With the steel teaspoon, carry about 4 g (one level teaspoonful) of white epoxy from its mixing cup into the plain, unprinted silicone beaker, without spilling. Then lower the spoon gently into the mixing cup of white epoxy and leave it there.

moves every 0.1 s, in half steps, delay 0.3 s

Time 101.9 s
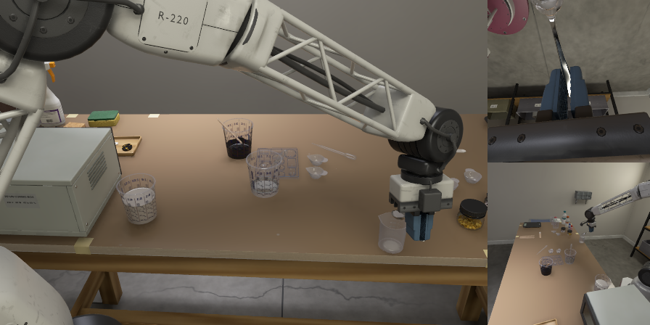C531 R576641414503595468600500509009e452518369

R497474525449500496500
R497478529449500496500
R497482529453500497500
R497490527459500497500e535520540
R499494522468500498500
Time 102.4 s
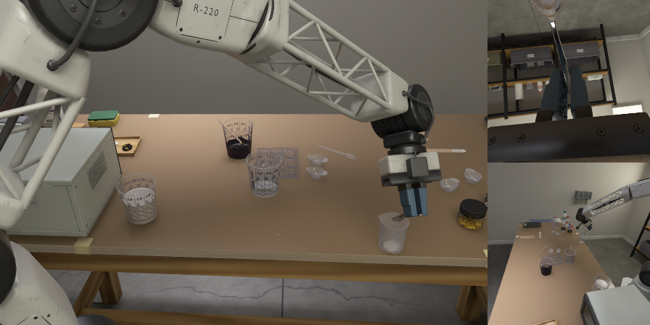C531 R575634420507571429600499509009e461519379

R498500516478500499500
R499504508486500500500
R498504504
R500502502
hold
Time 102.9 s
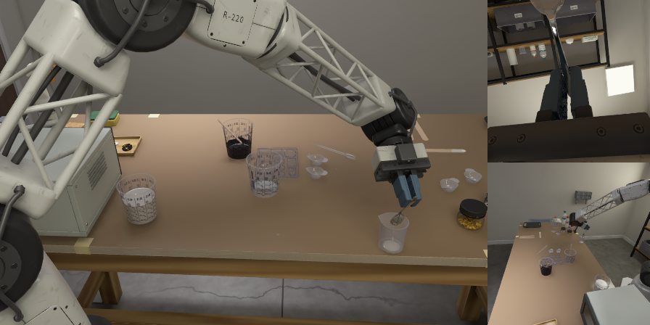C531 R575632425508549413600500509009e467523387

hold
hold
hold
hold
hold
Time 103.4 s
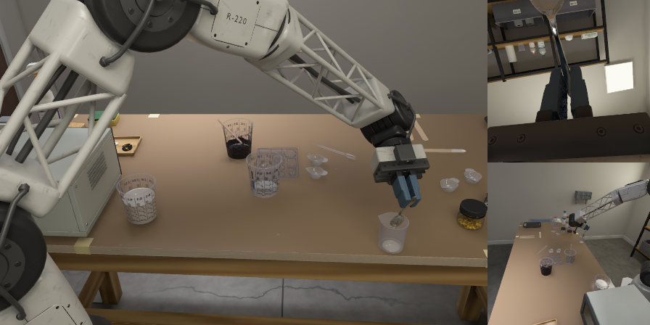C531 R575633425508549413600500509009e468523387

hold
hold
hold
hold
hold
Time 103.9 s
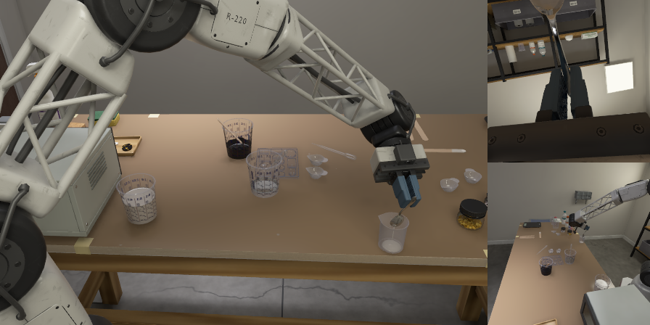C531 R575633425508549413600500509009e468523387

R499500494508500501500
R500502486518500502500
R503504475534500502500
R502508466549500504500
R501512462561500505500
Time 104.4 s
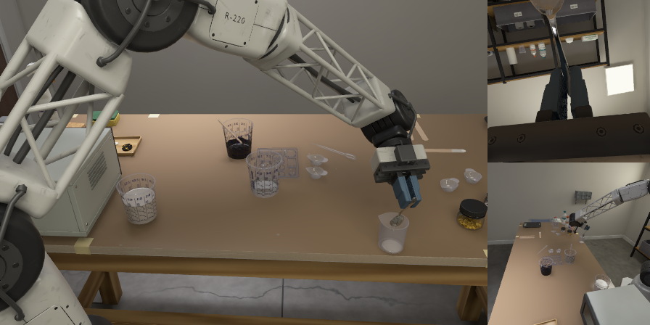C531 R575633424508554416600500509009e466522385

R501520462571500506500
R498528468575502507500
R491530479575502505500
R471528493573502503500
R448518506567502504500e425502459
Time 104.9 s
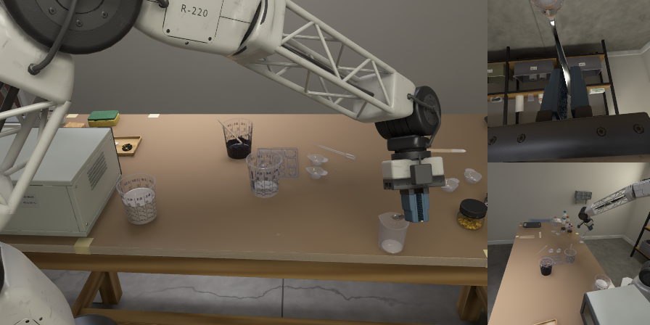C531 R575637415503591458600501509009e453517370

R414506518547506503500
R384496528526508501500
R369490530510508501500
R365490530502508502500
R365492530500508502500
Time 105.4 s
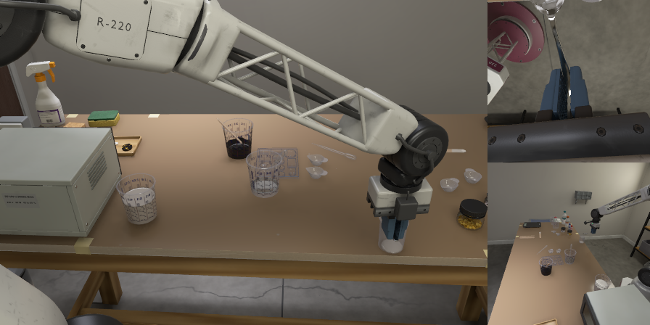C531 R558641417501600506600499504009e431517359

R365496530500508502500
R365498530498508504500
R367498530498508504500
R373496529498508502500e448522418
R379496528498508502500
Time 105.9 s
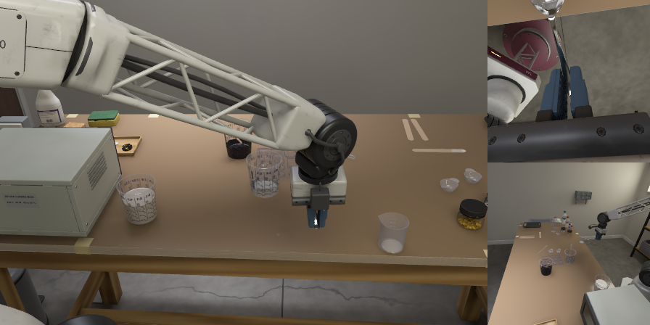C531 R523639425501600507600499496009e407519342

R388498525498506502500
R396498522498506502500
R400498522498506502500
R404498521496506500500
R408498521496506500500
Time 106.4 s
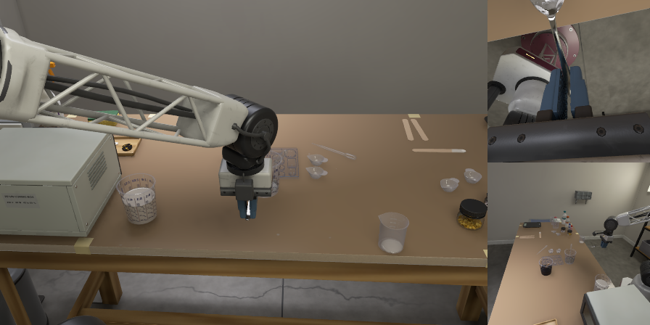C531 R492639432501600506599500489009e399523321

R410496521496506502500
R414496520496506502500
R416496518494504503500
R416496518494504503500
R416494520494506503500e558502481
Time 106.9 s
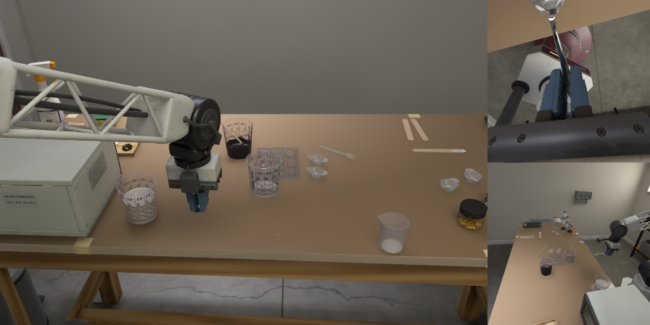C531 R468638437501600504599499484009e407525305

R418492520492506503500e562500493
R418490520490504503500e561494505
R414484520482504504500
R408474523471506507500
R412464524461506509500e548468585
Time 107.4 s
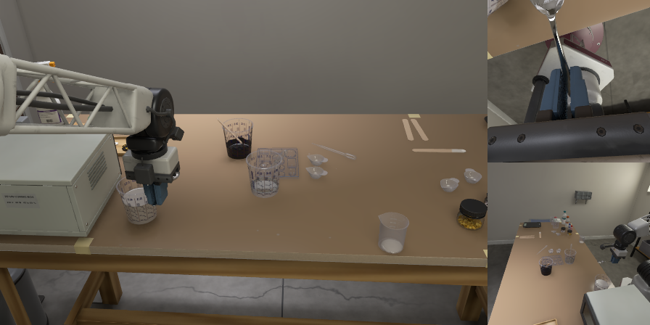C531 R446636442500600498598500479009e422525301

R434460524453504512500e528470603
R456456523447504514500e510468618
R475456523443502515500
R487456526443500515500
R495460529443500515500
